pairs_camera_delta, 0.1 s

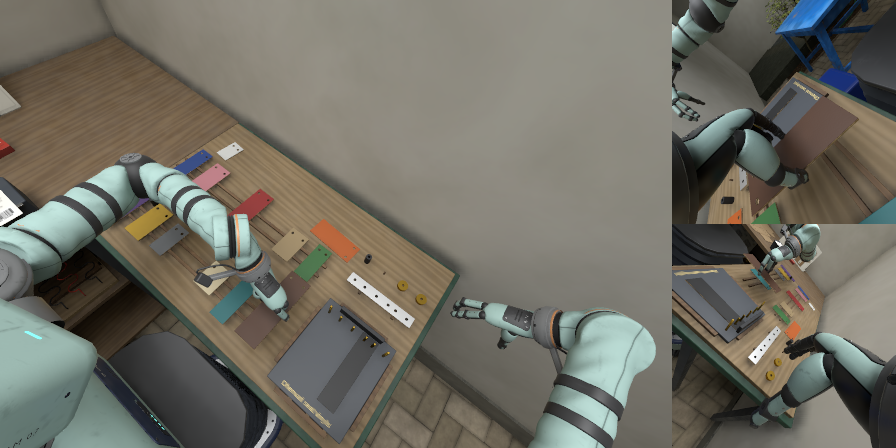R 277 202 590, -11 51 85, -79 -57 24, 81, tips 13 -10 103, 18 89 104, 3 90 105. L -132 176 640, -12 51 85, -78 -58 24, 34, tips 13 -8 104, 12 -71 105, 5 -37 53. Base. Camera 1599, 11 -51 -85

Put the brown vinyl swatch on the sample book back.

R: position x=+0 y=+0 z=+0 thumb thumb_x=+0 thumb_y=+0 thumb_z=+0 index index_x=+0 index_y=+0 index_z=+0 middle middle_x=+0 middle_y=+0 middle_z=+0 | L: position x=+45 y=+25 z=-13 rotation rx=-0.2 ry=+0.5 rz=-0.5 grip=-15 thumb thumb_x=+1 thumb_y=-15 thumb_z=-2 index index_x=+1 index_y=+15 index_z=-1 middle middle_x=+0 middle_y=+0 middle_z=+0 | base forward=+0 left=+0 turn_left=+0.0
